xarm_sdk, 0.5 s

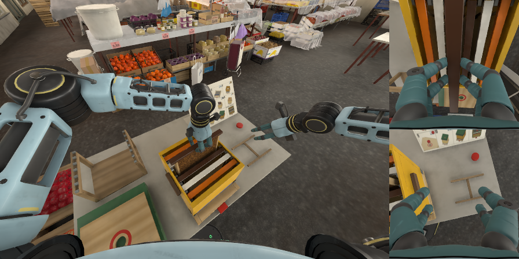R 491 -312 1077, 48 18 -86, 34 -94 0, 84, tips 19 -50 131, 19 50 131, -19 50 131, -19 -50 131. L 419 -17 1080, -1 1 -100, -81 -59 0, 15, tips 18 15 130, 19 -16 130, -19 -16 130, -19 16 130. Base. Head 0 50. Camera 131 -2 1520, 64 0 -77, 0 -100 0
right.set_servo_cartesian([490.8, -311.6, 1077.5, 179.9, -30.9, 20.2])
right.set_gripper_position(642)
right.move_thumb(18.8, -50.4, 130.8)
right.move_index(18.6, 50.2, 131.2)
right.move_middle(-18.6, 50.3, 131.2)
right.move_ring(-18.6, -50.4, 131.3)
left.set_servo_cartesian([419.4, -17.5, 1080.0, -180.0, 0.7, -54.1])
left.set_gripper_position(114)
left.move_thumb(18.5, 15.3, 129.7)
left.move_index(18.6, -15.8, 130.2)
left.move_middle(-18.6, -15.7, 130.5)
left.move_ring(-18.6, 15.6, 130.0)
base.move(0.0, 0.0, 0.0)
head.move(0.0, 50.0)

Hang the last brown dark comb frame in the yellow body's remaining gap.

right.set_servo_cartesian([490.5, -311.7, 1077.5, 179.9, -30.9, 20.2])
right.set_gripper_position(644)
right.move_thumb(18.8, -50.6, 130.8)
right.move_index(18.6, 50.5, 131.1)
right.move_middle(-18.6, 50.9, 130.5)
right.move_ring(-18.6, -51.1, 131.1)
left.set_servo_cartesian([418.1, -17.7, 996.9, -179.9, 0.5, -54.2])
left.set_gripper_position(0)
left.move_thumb(18.5, -7.9, 117.7)
left.move_index(18.6, 22.1, 103.3)
left.move_middle(-18.6, 23.3, 103.5)
left.move_ring(-18.6, -19.9, 107.0)
base.move(0.1, -0.1, 0.0)
